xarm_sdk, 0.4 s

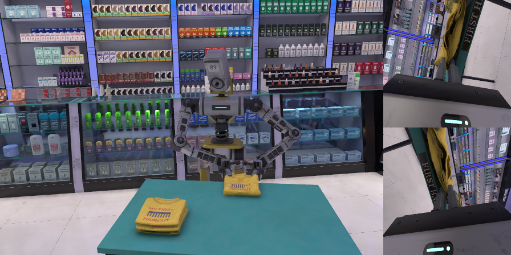R 457 64 25, 97 26 -5, 5 0 100, 7. L 457 193 24, 96 -26 -5, -5 0 -100, 8. Base. Camera 1967 94 679, -96 -15 -24, -15 99 -3
right.set_servo_cartesian([457.2, 64.2, 24.8, 92.7, -0.8, 104.9])
right.set_gripper_position(51)
left.set_servo_cartesian([457.4, 192.9, 23.7, -92.7, -0.8, -105.1])
left.set_gripper_position(59)
base.move(0.0, 0.0, 0.0)

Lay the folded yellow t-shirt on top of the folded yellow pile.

right.set_servo_cartesian([470.2, 64.5, 66.3, 98.2, -2.4, 104.7])
right.set_gripper_position(34)
left.set_servo_cartesian([470.2, 193.6, 65.7, -98.4, -2.1, -105.0])
left.set_gripper_position(64)
base.move(0.1, 0.0, 0.0)
